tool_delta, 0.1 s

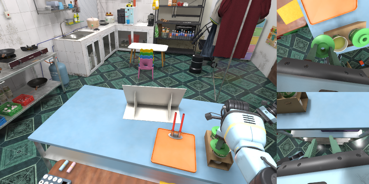R 730 711 733, -66 75 2, 2 0 100, 40. L 382 592 473, 1 100 0, 71 -1 70, 35. Base. Camera 1627, 0 54 84, 100 0 0

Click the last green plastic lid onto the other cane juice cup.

R500500500 L500504502500500500492 B500500500
